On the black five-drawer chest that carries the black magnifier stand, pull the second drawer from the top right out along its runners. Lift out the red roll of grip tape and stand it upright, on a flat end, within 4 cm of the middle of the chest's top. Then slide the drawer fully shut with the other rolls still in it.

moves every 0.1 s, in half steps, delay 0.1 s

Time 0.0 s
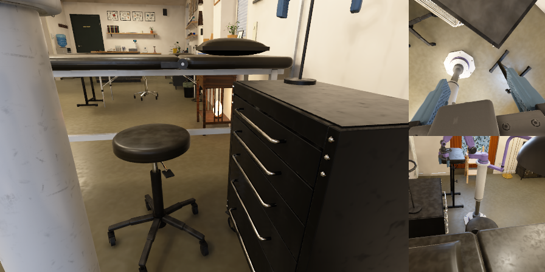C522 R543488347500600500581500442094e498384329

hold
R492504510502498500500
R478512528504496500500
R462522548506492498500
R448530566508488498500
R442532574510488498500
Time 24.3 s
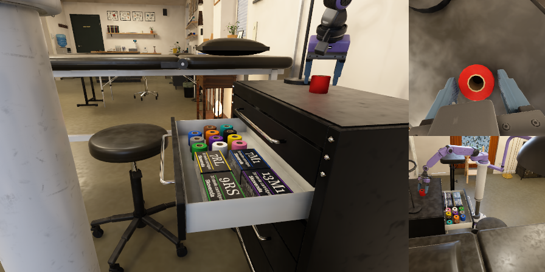C522 R588524420517591537590500457066e528437370

Re504504490
R494498492
R486492470
R468488458e494444468
R442488452
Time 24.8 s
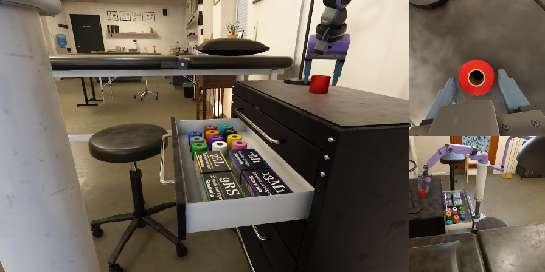C522 R586523417518591537590500457066e529434366

R418492464
R402496490
R396502513
R394506521
R396506521
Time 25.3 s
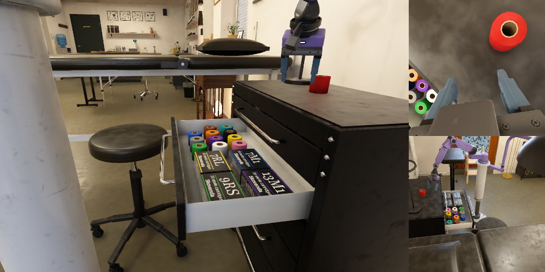C522 R564521412518591537590500457066e520418363

R396504521
R398506521500502500500
R400514517500506500500
R406520510502510500500
R416524506502514498500
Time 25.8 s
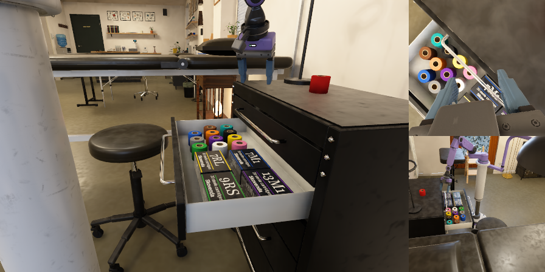C522 R536523417519591536589499455066e505414367

R424526502502518498500
R422534498502522496500e446514536
R416544494504528494500e440518556
R410548494506532496500e428526568
R412548492506534496500e420534568
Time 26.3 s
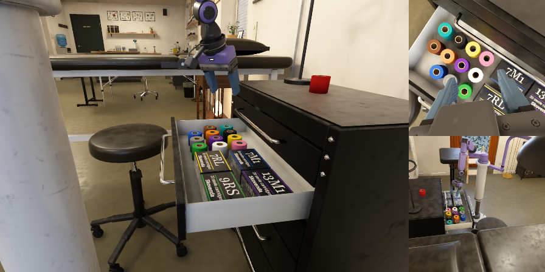C522 R513532417530589534579497438066e489418374

R412548490506534494500
R410550488504534494500
R410550488504536494500
R410548488504534494500
R412548488504534494500
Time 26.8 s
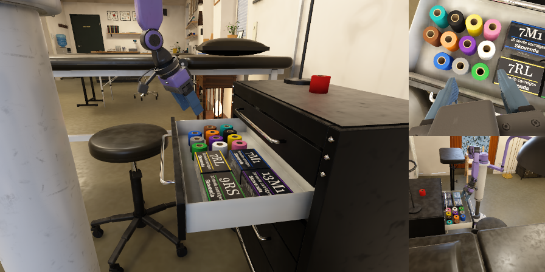C522 R488546414545586526554497416066e464430391

R410550488504534494500
R414552488504532496500
R418556488504532496500
R434564492504526496500e426570510
R454576494502520498500e452580504
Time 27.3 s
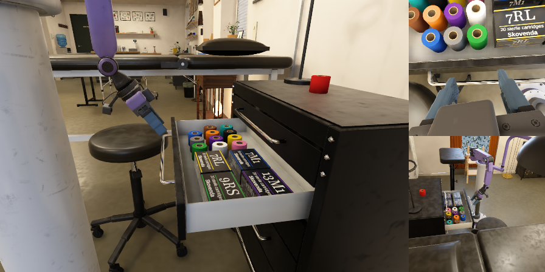C522 R464560411556582513525499403066e434446400

R480580496500512500500
R504576500500504500500
R520556504
R528528506
R522510504
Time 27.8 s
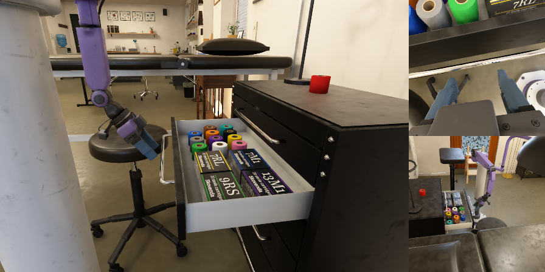C522 R460580411559581508515499401066e429467401

hold
R502500500
hold
hold
R510500502
R526500504
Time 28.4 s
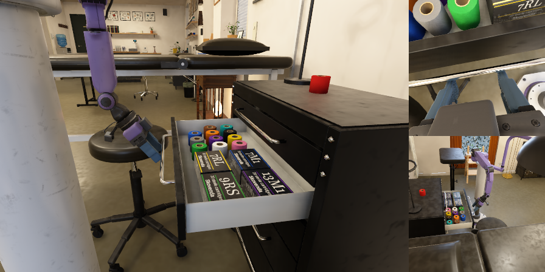C522 R463581411558581509515500401066e432468401

R546500506
R570498510
R586498512
R598498514
R606498513
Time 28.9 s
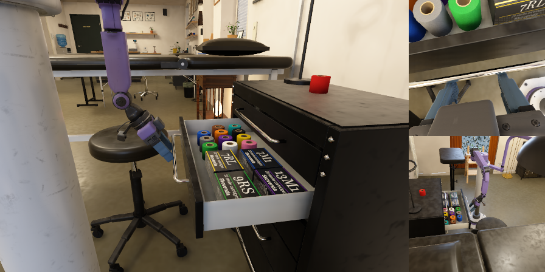C522 R475582413557582509516500401066e444468402

R610496513e600502487
R612496513
R612496513
R610496513
R610496513
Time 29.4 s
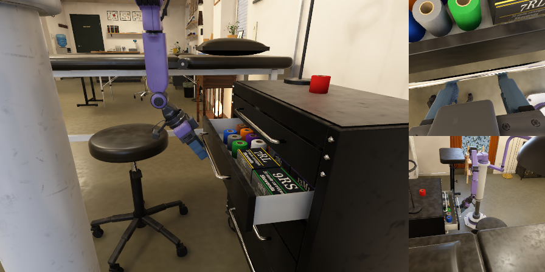C522 R501582417557582509516500401066e469469400

R606494513
R598494512
R582494510
R566494508
R552494506
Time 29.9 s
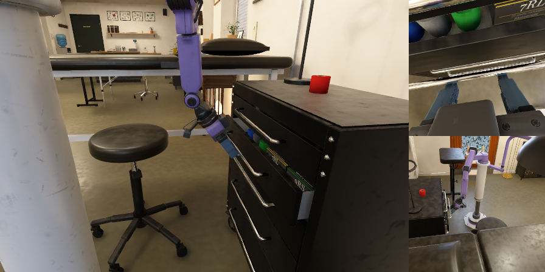C522 R525582421557582509516500401066e487471397

R542494504
R534494504
R532494502
R524494502
R522492502
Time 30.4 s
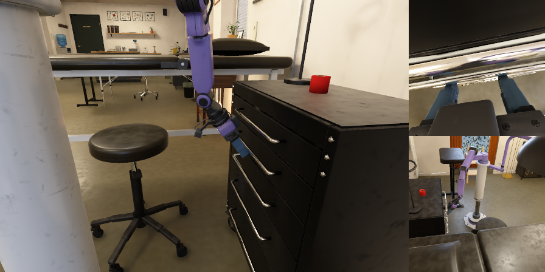C522 R533582422557582509516499401066e492472395

hold
hold
R500484498502500496503
R474476494
R436468498502498498500e456464510
R408472502500492498500e436464514
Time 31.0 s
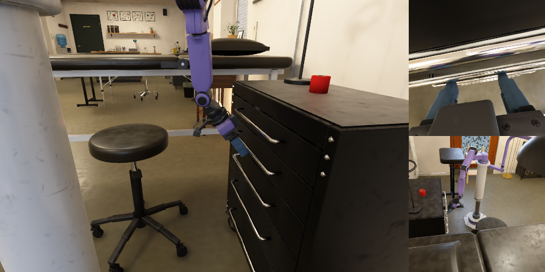C522 R530580421558581509515500401066e491470396

R402480514500484498500e428474518
R400488533500474500506e428482518
R402494544498468500500e430490514
R402498550498466500500
R404500552500464502500
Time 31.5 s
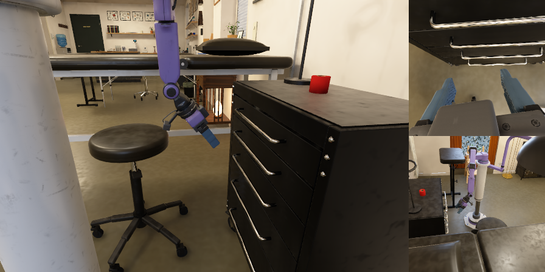C522 R504575428555581520534500406075e472463400

R404500552500462502506
R404498552500464500500
R402498552500464500500
R402500552500462502500e448504502
R404500550498462502506e452506500
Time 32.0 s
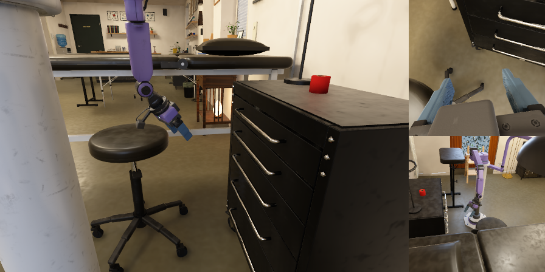C522 R477574442545581537564500423081e454463403

R402500550498464500500e452506504
R402498550500464500500
R402498550500464502500
R402498552500464502507
R402500550500464500500
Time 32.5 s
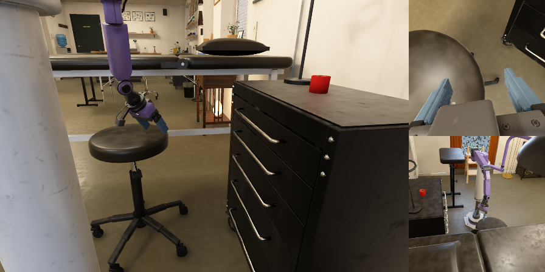C522 R450574456529582550587499450087e441465405

R402500548500462500500
R402502548500464502500
R408508544500466502500
R434526532500476500500
R462542518500486500500
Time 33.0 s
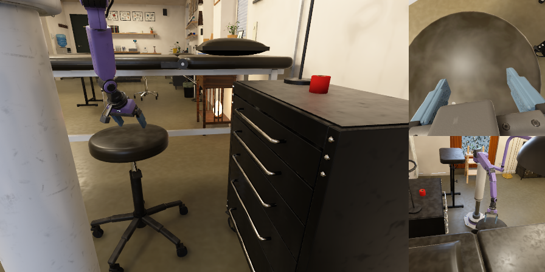C522 R423575470510582556598500483094e429469408

R484536508
R496524502
hold
hold
hold
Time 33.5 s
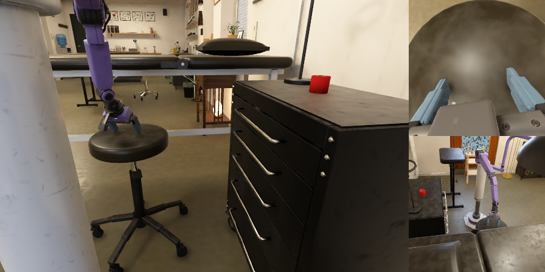C522 R418583472507582557599500489094e427477409

R500500500
R500502500
R500506500
R500510500
R500510500
R502512498
